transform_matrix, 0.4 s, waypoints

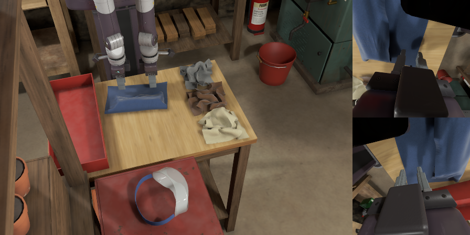R 382 -57 833, -1 0 -100, 99 -17 -1, 31. L 405 73 832, 1 1 -100, -99 17 -1, 30. Base. Camera 1568 -89 1874, -66 15 -74, 25 97 -3
right matrix: 0.170 0.985 -0.008 0.382 0.985 -0.170 0.005 -0.057 0.003 -0.009 -1.000 0.833; gripper: 0.031
left matrix: -0.170 -0.985 0.011 0.405 -0.985 0.170 0.008 0.073 -0.010 -0.009 -1.000 0.832; gripper: 0.030
base: 0.000 0.000 0.000

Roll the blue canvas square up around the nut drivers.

right matrix: 0.178 0.984 -0.009 0.382 0.984 -0.178 0.005 -0.057 0.003 -0.010 -1.000 0.816
left matrix: -0.161 -0.987 0.009 0.406 -0.987 0.161 0.008 0.072 -0.009 -0.008 -1.000 0.814
